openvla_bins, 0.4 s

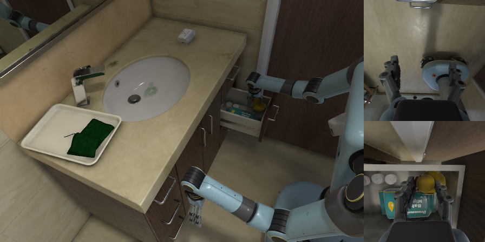R 439 -116 1554, 29 42 86, 89 21 -40, 46. L 83 351 1038, 20 68 71, 46 -70 55, 104. Camera 1241, -9 -65 -76

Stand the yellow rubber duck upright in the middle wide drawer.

131 146 150 128 128 128 90 128 128 128 128 128 128 255
